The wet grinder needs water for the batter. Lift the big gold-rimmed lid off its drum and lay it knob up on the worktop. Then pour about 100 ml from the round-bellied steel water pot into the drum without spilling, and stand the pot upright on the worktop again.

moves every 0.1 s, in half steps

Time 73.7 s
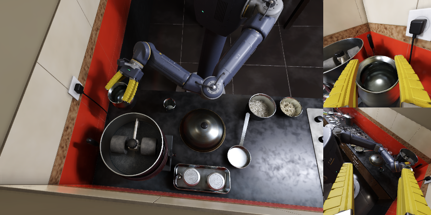C568 R484625459546549426421483440110e455624584 L437698346444527422421508560086e544701353

L502604500495488509500
L502604500495488509500
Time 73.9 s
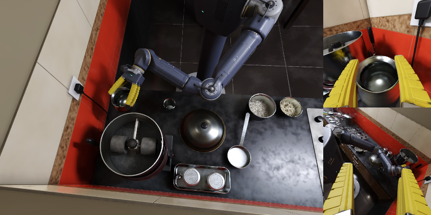C568 R484625459546549426421483440110e455624584 L437709346446524419418506556086e545709355

L502604502495488509500
L502606500495488509500
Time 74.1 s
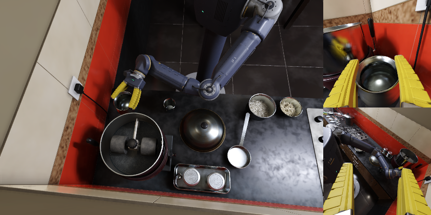C568 R484625459546549426421483440110e455624584 L437721346449520416415504552086e545716358

L502604498497490507500
L504604497497492507500e503546528
